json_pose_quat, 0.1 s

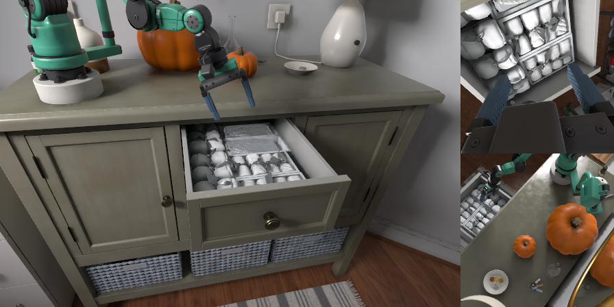R 409 123 1008, 34 19 -92, 73 56 38, 70. Camera 678 -306 1233, -44 70 -56, 83 55 3
{"arm": {"position": [0.409, 0.123, 1.008], "rotation": [0.110, 0.439, 0.877, 0.162], "gripper": 0.070}}

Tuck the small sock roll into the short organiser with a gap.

{"done": true}
